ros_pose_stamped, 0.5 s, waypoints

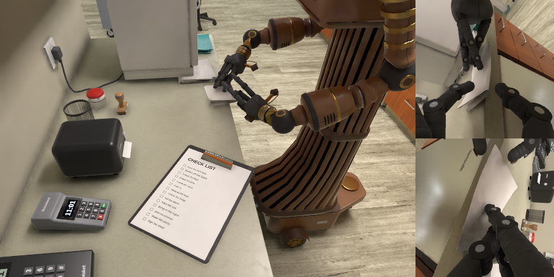R 382 -54 901, 58 61 -54, 40 35 84, 0, tips 0 25 140, 23 9 156, 0 39 158, -23 9 156. L 340 53 908, 44 -87 -23, -45 0 -89, 30, tips 0 24 145, 23 -102 129, 0 -23 147, -23 -103 129. Camera 539 932 1551, -7 -73 -69, -100 10 0
right_pose: {position: {x: 0.3823, y: -0.0545, z: 0.9010}, orientation: {x: 0.345, y: 0.805, z: 0.451, w: 0.169}}
right_gripper: {position: 0.0000}
right_thumb: {thumb_x: 0.0000, thumb_y: 0.0253, thumb_z: 0.1405}
right_index: {index_x: 0.0230, index_y: 0.0091, index_z: 0.1559}
right_middle: {middle_x: 0.0000, middle_y: 0.0391, middle_z: 0.1576}
right_ring: {ring_x: -0.0230, ring_y: 0.0090, ring_z: 0.1557}
left_pose: {position: {x: 0.3397, y: 0.0526, z: 0.9082}, orientation: {x: -0.335, y: 0.708, z: -0.621, w: 0.020}}
left_gripper: {position: 0.0296}
left_thumb: {thumb_x: 0.0000, thumb_y: 0.0244, thumb_z: 0.1448}
left_index: {index_x: 0.0230, index_y: -0.1024, index_z: 0.1291}
left_middle: {middle_x: 0.0000, middle_y: -0.0229, middle_z: 0.1467}
left_ring: {ring_x: -0.0230, ring_y: -0.1028, ring_z: 0.1287}

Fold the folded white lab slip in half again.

right_pose: {position: {x: 0.3820, y: -0.0540, z: 0.8987}, orientation: {x: 0.346, y: 0.807, z: 0.450, w: 0.166}}
right_thumb: {thumb_x: 0.0000, thumb_y: 0.0349, thumb_z: 0.1337}
right_index: {index_x: 0.0230, index_y: 0.0088, index_z: 0.1553}
right_middle: {middle_x: 0.0000, middle_y: 0.0199, middle_z: 0.1576}
right_ring: {ring_x: -0.0230, ring_y: 0.0013, ring_z: 0.1529}
left_pose: {position: {x: 0.3804, y: 0.0525, z: 0.9572}, orientation: {x: -0.388, y: 0.770, z: -0.506, w: -0.003}}
left_gripper: {position: 0.0319}
left_thumb: {thumb_x: 0.0000, thumb_y: 0.0250, thumb_z: 0.1447}
left_index: {index_x: 0.0230, index_y: -0.1023, index_z: 0.1291}
left_middle: {middle_x: 0.0000, middle_y: -0.0235, middle_z: 0.1466}
left_ring: {ring_x: -0.0230, ring_y: -0.1028, ring_z: 0.1286}
